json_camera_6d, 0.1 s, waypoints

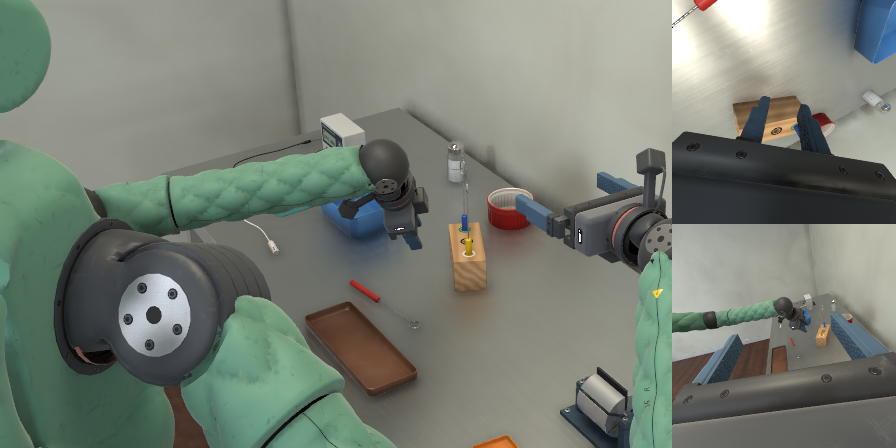R 282 -37 1377, -42 -35 83, 90 -24 35, 110. L 138 15 1960, 31 52 80, 1 -84 54, 35. Camera 1090, -8 -87 -49
{"right": {"position": [0.282, -0.037, 1.377], "rotation": [-0.075, -0.904, -0.421, 0.904, -0.241, 0.355], "gripper": 0.110}, "left": {"position": [0.138, 0.015, 1.960], "rotation": [-0.951, 0.159, 0.265, 0.010, -0.841, 0.540], "gripper": 0.035}}

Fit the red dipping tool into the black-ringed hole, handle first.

{"right": {"position": [0.282, -0.038, 1.377], "rotation": [-0.076, -0.903, -0.422, 0.903, -0.242, 0.354], "gripper": 0.110}, "left": {"position": [0.126, 0.022, 1.950], "rotation": [-0.961, -0.002, 0.275, 0.140, -0.864, 0.483], "gripper": 0.035}}
